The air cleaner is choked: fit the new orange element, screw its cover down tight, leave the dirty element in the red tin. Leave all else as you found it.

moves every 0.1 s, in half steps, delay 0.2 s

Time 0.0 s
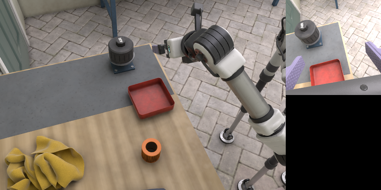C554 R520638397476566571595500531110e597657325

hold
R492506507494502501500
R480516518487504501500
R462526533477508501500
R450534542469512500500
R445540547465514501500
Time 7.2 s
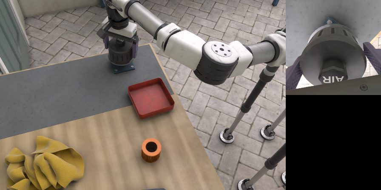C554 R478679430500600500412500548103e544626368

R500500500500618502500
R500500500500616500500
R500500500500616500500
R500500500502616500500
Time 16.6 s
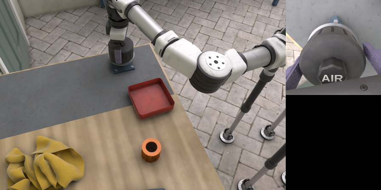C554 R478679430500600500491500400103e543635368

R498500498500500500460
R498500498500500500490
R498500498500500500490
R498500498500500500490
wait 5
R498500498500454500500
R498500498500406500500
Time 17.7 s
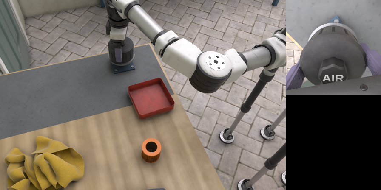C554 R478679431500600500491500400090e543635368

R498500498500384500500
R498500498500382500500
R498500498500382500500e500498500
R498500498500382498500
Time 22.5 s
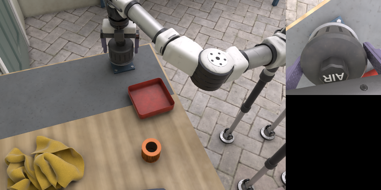C554 R478679430500600500600500491103e543632368

R500500500500616500500
R500500500500616500500
R500502500500616500500
R500500500500618500500
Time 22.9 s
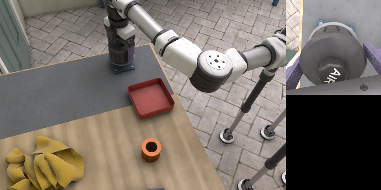C554 R478679430500600500560500420103e543634368

R500500500500618500500
R500500500500608500500
R500500500500570500500
hold
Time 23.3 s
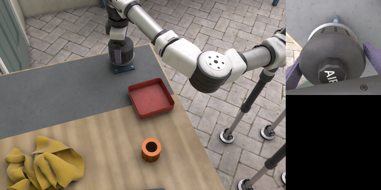C554 R478679430500600500481500402103e543635368

hold
R500500500500500500460
R500500500500500500460
R500500500500500500460
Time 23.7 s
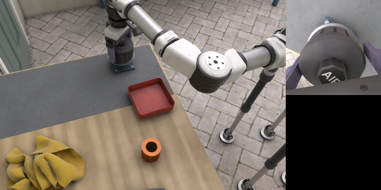C554 R478679430500600500452500412103e543635368

R500500500500500500460
R498500498500498500490
R498500498500498500490
R498500498500500500490
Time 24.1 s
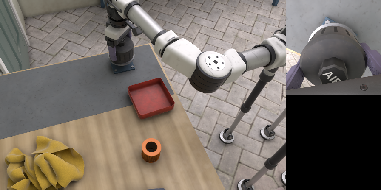C554 R479679431500600500451500413091e543635368

hold
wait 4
R498500498500454500500
R498500498500410500500
R498500498500388500500e500502498
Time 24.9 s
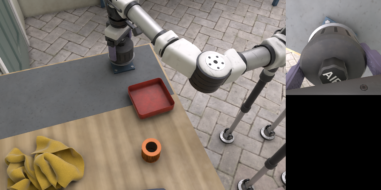C554 R479679431500600500461500408091e543635368

R498498498500386500500
R498498498500386500500
R498498498500386500500
R498498498500386500500
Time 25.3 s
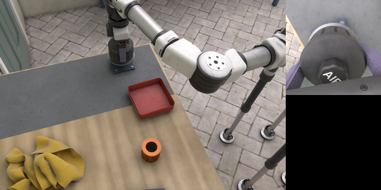C554 R479679431500600500529500404091e543635368

R498498498500386500500
R498498498500384500500
R498498498500384498500
R498498498500386498500
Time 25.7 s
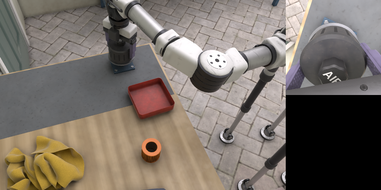C554 R479679431499600500589501455091e543633367

R498498498500386498500e500496502
R498496498500386498500
R498496500500386498500
R498496500500386498500
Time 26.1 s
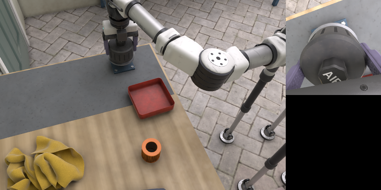C554 R479679431499600500594501534091e543632367

R498496500500384498500
R498496500500384498500
R498496500502386498500e500494502
R498496500502386498500
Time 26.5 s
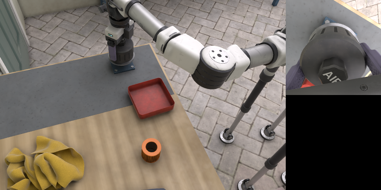C554 R479679431499600499540501591091e544630368

R498496500502386498500
R498496500502386498500
R498496500502386498500
R498494500502384500500e502494498
